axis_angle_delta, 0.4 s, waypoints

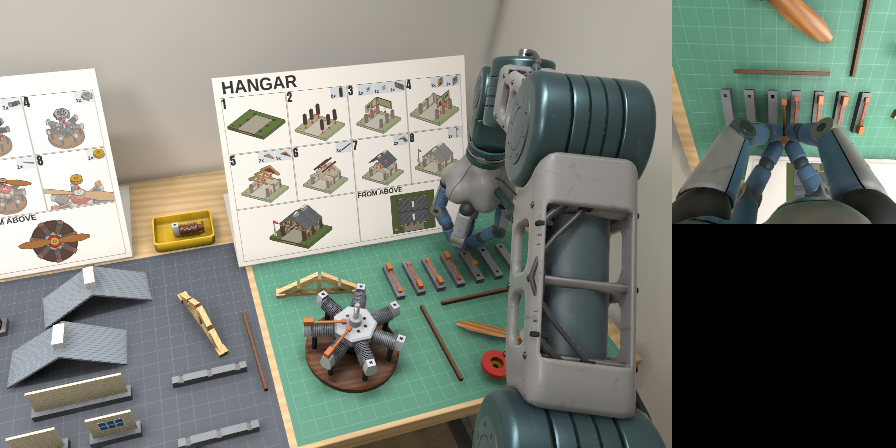R 567 -387 61, 1 0 -100, 78 62 1, 11, tips 0 -15 157, 15 0 158, 0 15 158, -15 0 157. Base. Camera 73 101 688, 65 -33 -68, -42 -91 5

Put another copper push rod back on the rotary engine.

position: -1.5 14.8 5.8; rotation: 0.01 0.03 1.00 14.2; gripper: 0.0; thumb: 0.0 0.3 -0.1; index: -0.6 0.0 -0.2; middle: 0.0 -0.6 -0.3; ring: 0.4 0.0 -0.2
base: 0.0 0.0 0.0
